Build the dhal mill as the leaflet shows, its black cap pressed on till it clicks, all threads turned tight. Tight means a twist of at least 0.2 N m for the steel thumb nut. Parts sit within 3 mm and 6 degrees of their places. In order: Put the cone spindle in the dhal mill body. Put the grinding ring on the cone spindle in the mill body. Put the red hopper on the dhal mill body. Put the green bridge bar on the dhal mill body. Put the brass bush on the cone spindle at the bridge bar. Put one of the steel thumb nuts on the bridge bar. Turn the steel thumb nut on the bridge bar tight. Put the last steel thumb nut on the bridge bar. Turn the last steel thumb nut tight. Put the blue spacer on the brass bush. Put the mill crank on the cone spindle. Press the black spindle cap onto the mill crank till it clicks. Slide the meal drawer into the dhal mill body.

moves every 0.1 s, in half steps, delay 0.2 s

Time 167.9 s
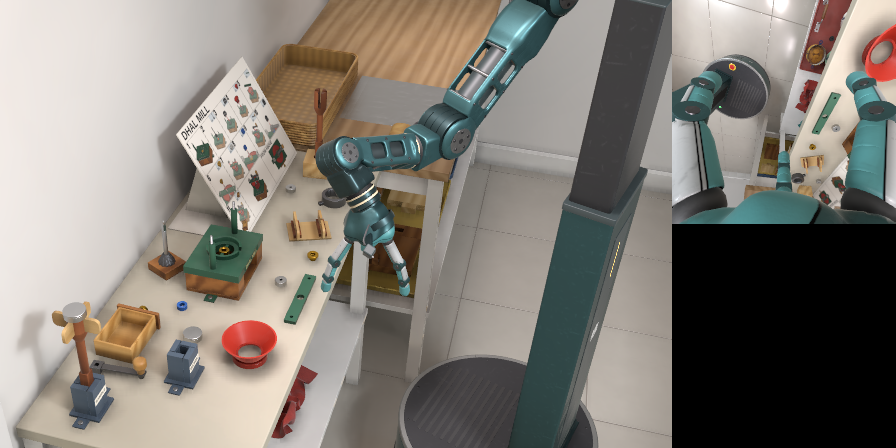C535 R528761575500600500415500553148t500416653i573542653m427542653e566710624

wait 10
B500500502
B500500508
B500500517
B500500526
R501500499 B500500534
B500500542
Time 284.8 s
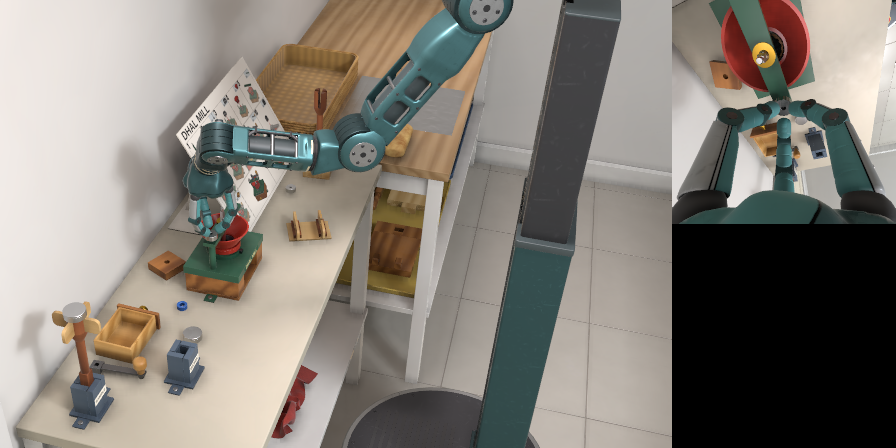C535 R451763613500600499554499416014t500485653i513508653m487508653e523710610

R500512503501386501500
R501514501501424501500
R501514501500474500500
R501514501499536499500
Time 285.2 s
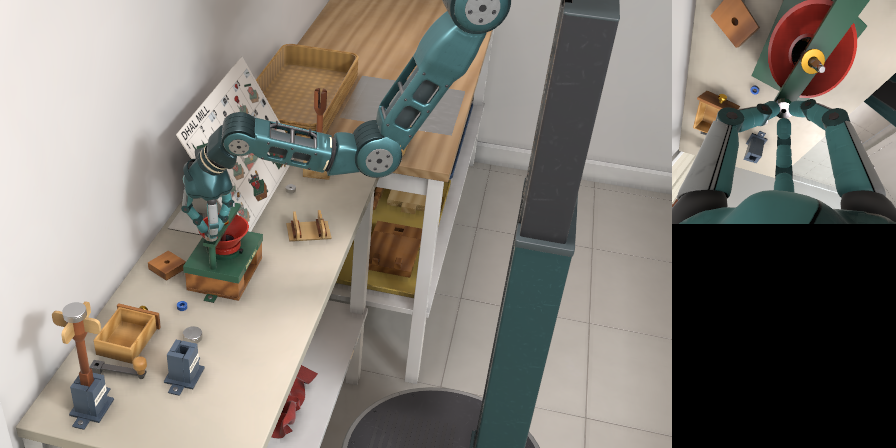C535 R450765613500600500599500483014t500485653i513508653m487508652e532716615

R501514501499586499500
R500514500501614499500m500500501
R500514500501624499500
R500514500503628497500
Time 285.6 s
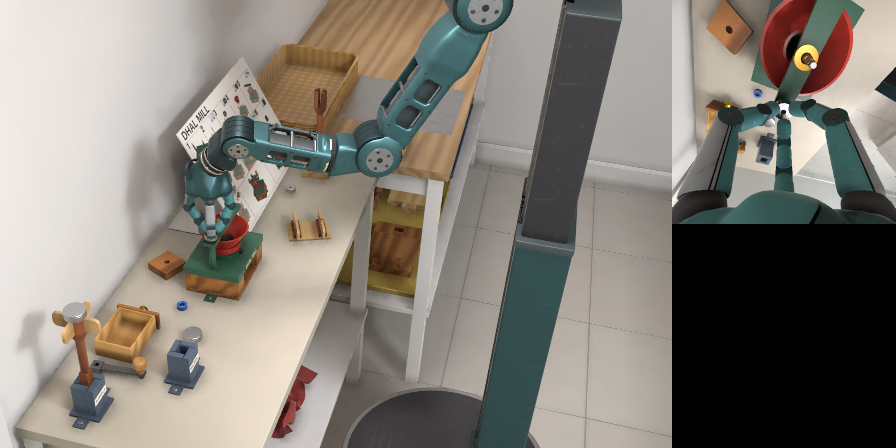C535 R450765613500600499588500453014t500485653i513508653m487508652e531716615

R499514501503628497500
R499512501503628497500m499500502
R500510503503624497500i500500499
R500500503503588497500
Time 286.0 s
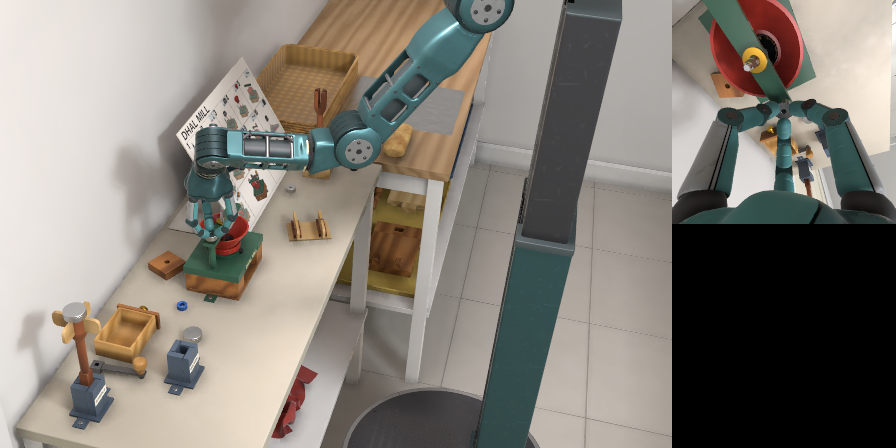C535 R450765613499600499519499402014t500485653i514508653m487507652e520708609

R501488504503538497500i499500499m498501502
R500486503501472499500
R501490501500416500500i500500501m499500500
R506498500500384500500m500500499
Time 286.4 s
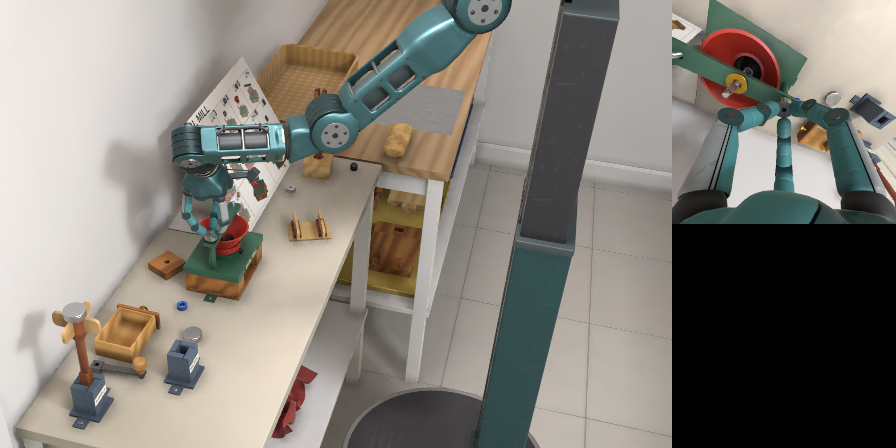C535 R450764613500600499473499404014t500485653i513508652m487508653e510699608

R506498500503378500500
R504500502501376501500
R500502503500376500500
R500506503500378500500
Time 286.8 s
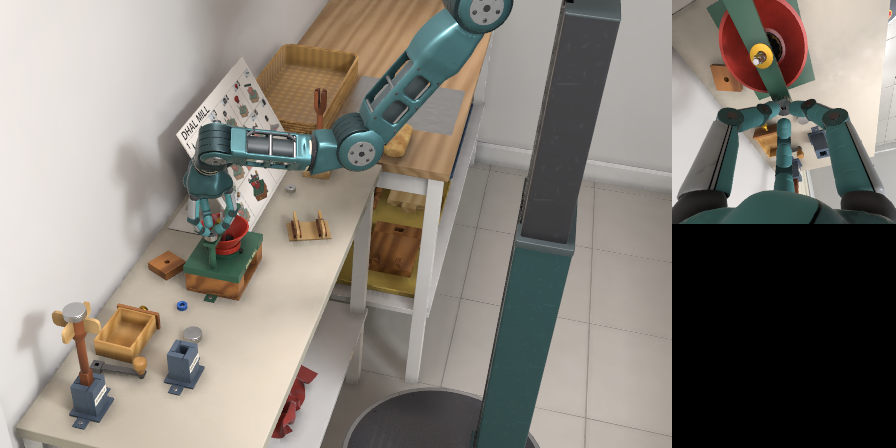C535 R450763613500600500550500413014t500485653i514508653m487508653e522710610

R500510503500382500500
R500514503500416503500
R499514501500462503500
R501514501500524500500
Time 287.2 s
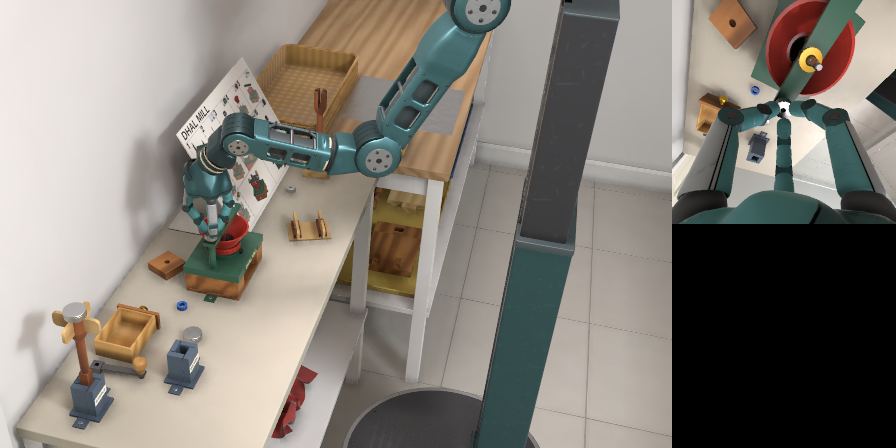C535 R451764613501600500596499472014t500485653i513508653m487508653e532716615

R501514501500578497500
R500514500500612497500
R500514500500624497500
R499512501501626499500
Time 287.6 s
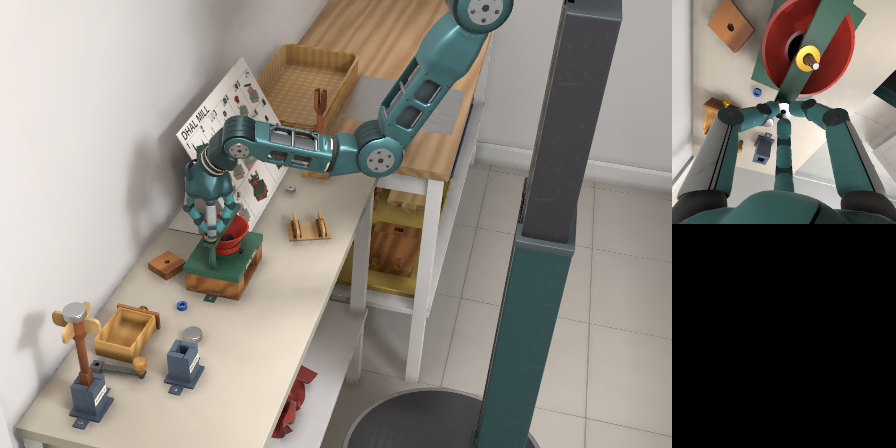C535 R451765613500600499590500456014t500485653i514508653m487507652e532716615

R499512501503626497500
R499512501503628497500m499501502
R499510501503628497500i499499499
R500502503503596497500
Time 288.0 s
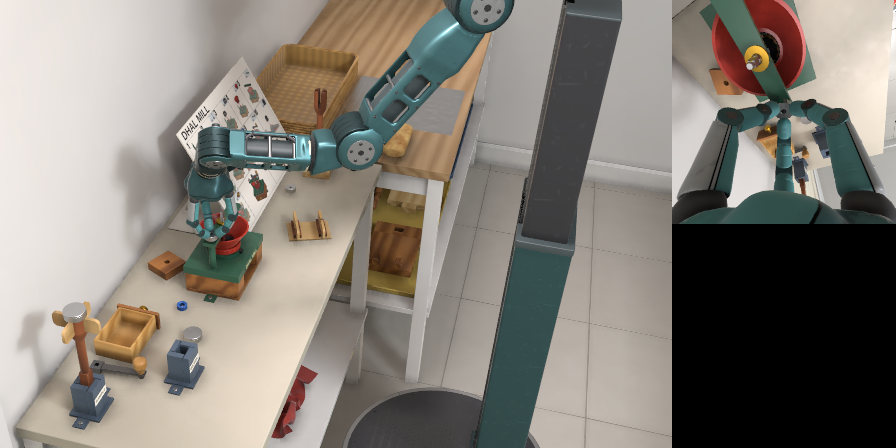C535 R450765613499600499524499403014t500485653i514508653m488507651e521709610

R501490504503548497500
R501486504503484497500m498501502
R501488501501426499500m499501500
R506496500500390500500
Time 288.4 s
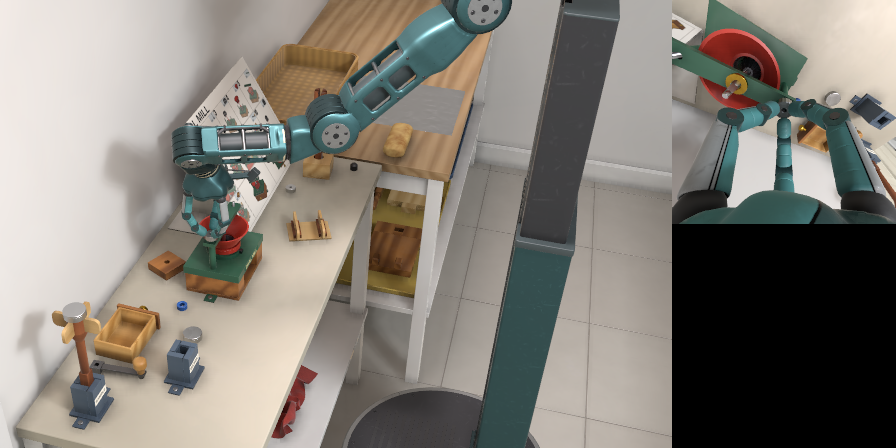C535 R450765613500600499471499404014t500485653i513508652m487508653e510699608

R506498500500378500500i500500501m501500499
R503500500500376500500
R500500503500376500500
R498506504500378500500
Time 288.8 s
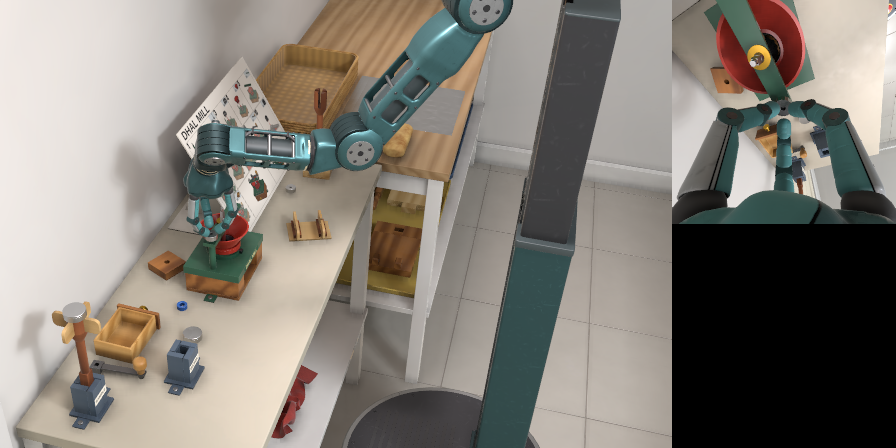C535 R451763613501600499547499412014t500485653i513508652m486508653e521709610

R500510503501380501500
R500512500500406503500
R500514500500452503500
R501514501500512500500
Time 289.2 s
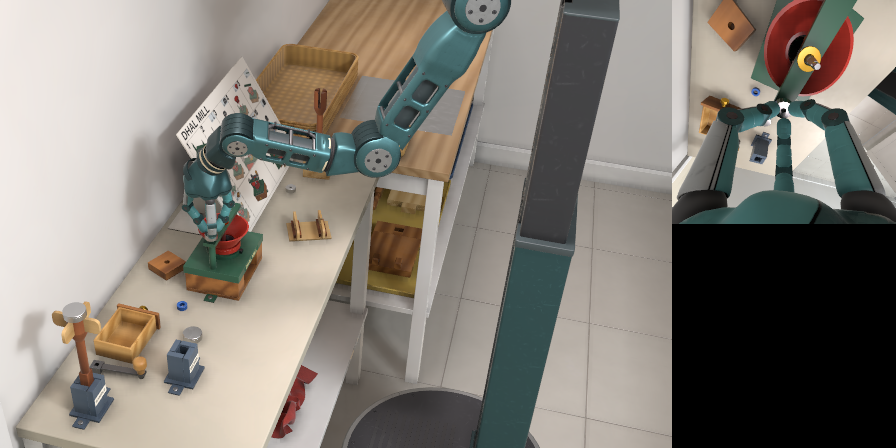C535 R450765613501600500597499477014t500485653i513508653m487508653e532716615

R501514501500570497500
R500514500500606497500i501500500
R500514500501622499500
R499514501501626499500
